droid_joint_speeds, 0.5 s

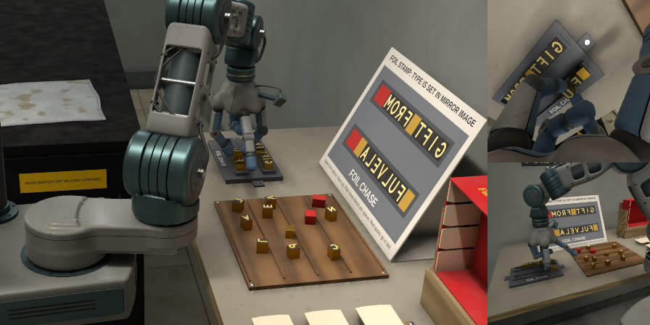R joints 14 -71 26 91 0 63 -120, 448 310 46, 0 0 -100, -100 5 0, 15, tips 0 -18 157, 125 0 137, 0 17 158, 24 0 98. Torso joints 532. Base. Camera -18 -1222 758, 27 87 -42, 96 -28 5

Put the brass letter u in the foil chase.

[0.00, -0.01, 0.01, 0.01, 0.03, -0.03, -0.02, 1.00, 0.000, 0.000, 0.000, 0.000, 0.000, 0.000, 0.000, 0.000, 0.000, 0.000, 0.000, 0.000, 0.000, 0.000, 0.000, 0.000]
